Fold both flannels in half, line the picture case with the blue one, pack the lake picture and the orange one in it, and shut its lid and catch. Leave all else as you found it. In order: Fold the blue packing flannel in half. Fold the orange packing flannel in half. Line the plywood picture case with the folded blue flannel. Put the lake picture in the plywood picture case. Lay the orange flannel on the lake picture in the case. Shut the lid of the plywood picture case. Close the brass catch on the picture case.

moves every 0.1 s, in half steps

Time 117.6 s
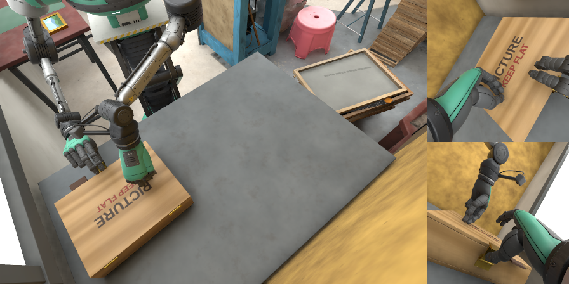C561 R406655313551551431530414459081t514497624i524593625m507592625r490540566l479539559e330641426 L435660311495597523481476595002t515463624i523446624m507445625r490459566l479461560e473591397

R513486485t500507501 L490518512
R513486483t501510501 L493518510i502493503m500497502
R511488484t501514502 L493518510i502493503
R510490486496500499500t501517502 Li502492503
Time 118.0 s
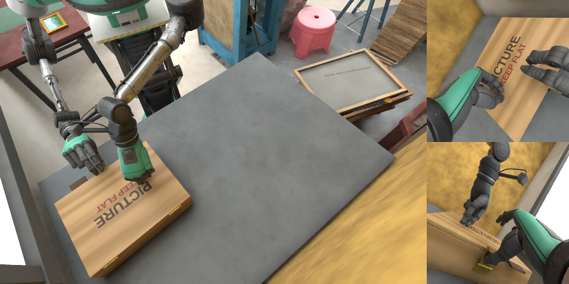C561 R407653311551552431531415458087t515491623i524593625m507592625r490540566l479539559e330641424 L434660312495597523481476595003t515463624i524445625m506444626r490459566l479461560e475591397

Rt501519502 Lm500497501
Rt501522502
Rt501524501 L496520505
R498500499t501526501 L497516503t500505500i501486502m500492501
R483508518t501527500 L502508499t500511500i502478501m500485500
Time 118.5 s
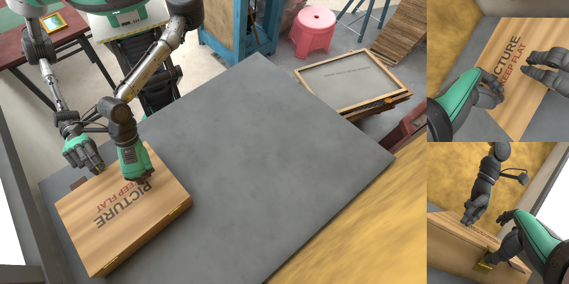C561 R406653312550553431531415458085t515493623i524593625m507592625r490540566l479539559e329641424 L434660312495597523481476595004t515463624i523445625m506443625r490459566l479461560e475591397

R469510535t501524500 L507488498t500512500i502475500m499481500
R459502549 L513458497i501475500m499483500
R456486552499500498500t501507500 L511436511i500487500m500496500
R462472547t500493501 L511428534i499506500m501504500
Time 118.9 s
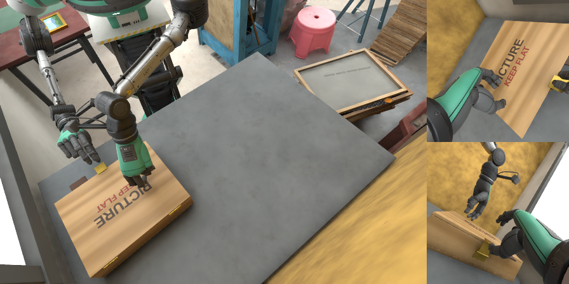C561 R398654321551550430530414459059t516519624i524593625m507592625r490540566l479539559e325638435 L436652313495597525481475595039t515475624i524418625m506424625r490459566l479461560e479588397

R468462541t499485501 L511430549i499512500m501506500
R471460536t499485500 L513430551i500511500m500504500
R478470525 L510448538i500505500m500502500
R489486511 L505476518
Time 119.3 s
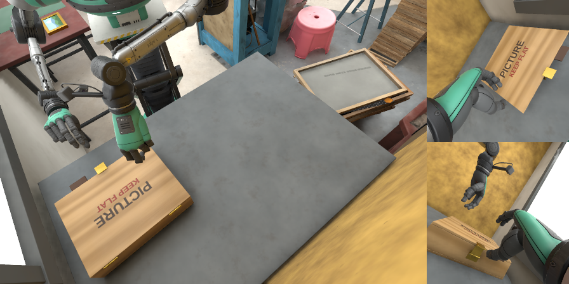C561 R392646329551550430530414460074t515503624i524593625m507592625r490540566l479539559e318632443 L438638323495597524481476595031t515476624i524430625m506430625r490459566l479461560e492582400

Rt500498500
hold
hold
hold
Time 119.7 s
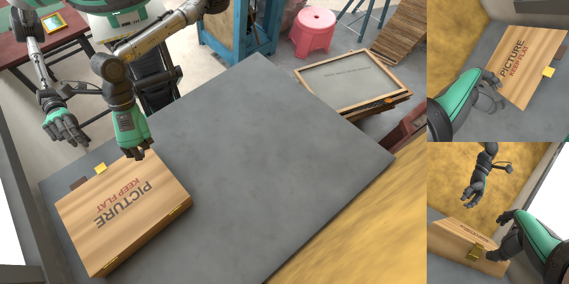C561 R391645329551550430530414460076t515501624i524593625m507592625r490540566l479539559e318631443 L439638323495597524481475595031t515476624i524430625m506430625r490459566l479461560e492582400

L499498502
L499498504
hold
hold
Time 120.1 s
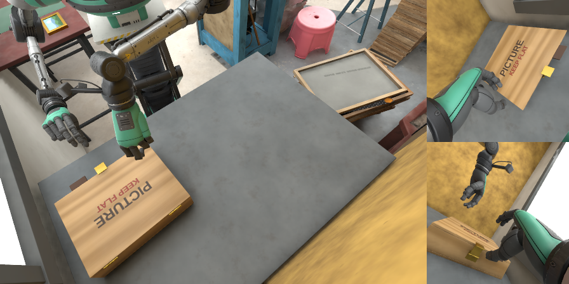C561 R392645329551550430530414460076t515501624i524593625m507592625r490540566l479539559e318631443 L438638323495597524481475595031t515476624i524430625m506430625r490459566l479461560e492582400

hold
hold
hold
hold
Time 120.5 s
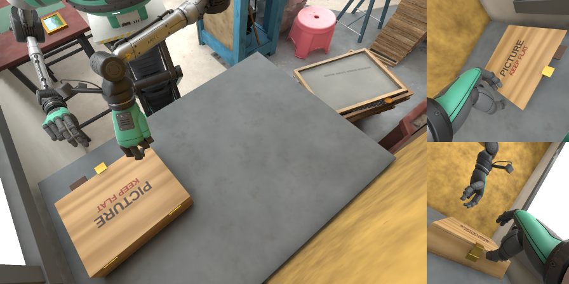C561 R392645329551550430530414460076t515501624i524593625m507592625r490540566l479539559e318631443 L438638323495597524481475595031t515476624i524430625m506430625r490459566l479461560e492582400

hold
hold
hold
hold
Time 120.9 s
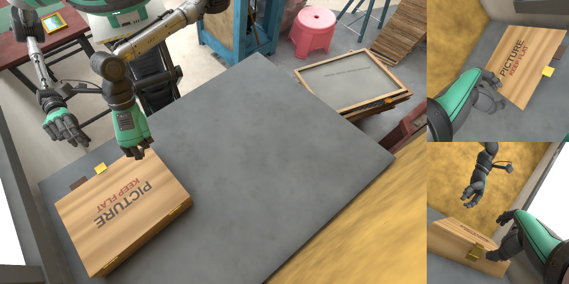C561 R392645329551550430530414460076t515501624i524593625m507592625r490540566l479539559e318631443 L438638323495597524481475595031t515476624i524430625m506430625r490459566l479461560e492582400

done
